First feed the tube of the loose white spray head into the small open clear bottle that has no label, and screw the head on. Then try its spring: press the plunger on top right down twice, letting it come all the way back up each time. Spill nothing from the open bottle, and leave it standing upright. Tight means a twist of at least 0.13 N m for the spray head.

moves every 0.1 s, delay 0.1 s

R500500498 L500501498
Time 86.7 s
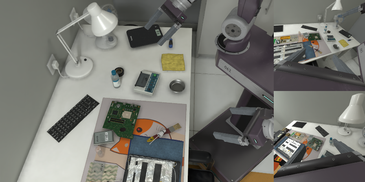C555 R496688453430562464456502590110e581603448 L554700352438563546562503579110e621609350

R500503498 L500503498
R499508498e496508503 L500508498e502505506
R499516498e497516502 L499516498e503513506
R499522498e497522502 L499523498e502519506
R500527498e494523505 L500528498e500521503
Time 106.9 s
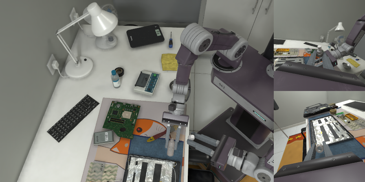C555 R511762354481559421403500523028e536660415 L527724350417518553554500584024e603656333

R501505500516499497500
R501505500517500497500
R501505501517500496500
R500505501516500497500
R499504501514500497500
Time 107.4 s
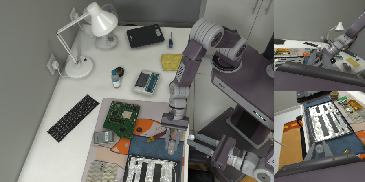C555 R512764355487580441403500522028e543655414 L527724350417518553554500584024e603656333

R499504500512500498500
R499503500508501499500
R499501499504501500500
R499500499
hold
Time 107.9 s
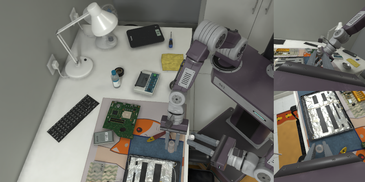C555 R511766355489589456403499523028e546655411 L527724350417518553554500584024e603656333

hold
hold
hold
R500500497
hold
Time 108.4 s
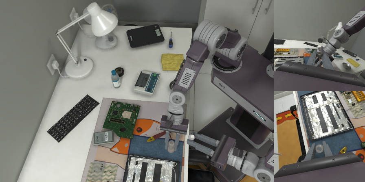C555 R511766356489589456403499523028e546655411 L527724350417518553554500584024e603656333

R499499497
hold
hold
hold
R499501498
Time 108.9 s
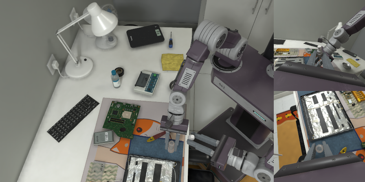C555 R511765355489589456403499523028e546655411 L527724350417518553554500584024e603656333

R499503498
R499504498501500499500
R499504498
R500505498
R500505498500500500500
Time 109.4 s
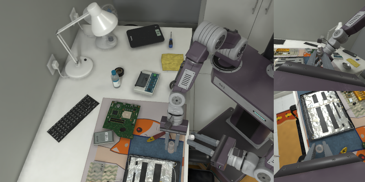C555 R511767355490589456403500523028e545656411 L527724350417518553554500584024e603656333

R500505498
R499504498
R499500498
hold
hold
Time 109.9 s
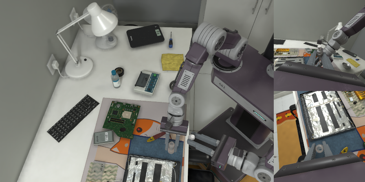C555 R511768355489589456403500523028e545656410 L527724350417518553554500584024e603656333

hold
hold
hold
R499500498500500500518
hold
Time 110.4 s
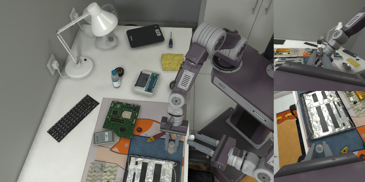C555 R511768355490589456403500523028e545656410 L527724350417518553554500584024e603656333

hold
hold
hold
R500501497497500500500
R500501497494499501500
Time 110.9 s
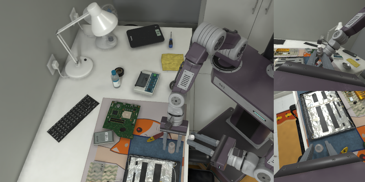C555 R511768355489589456403500523046e544656410 L527724350417518553554500584024e603656333

R499502497491500502500
R499502497488500502500
R498502496486500503500 L497503500499500500500
R497502496485500504500 L494504501498501500500
R497503497485500504500 L489507503495501500500
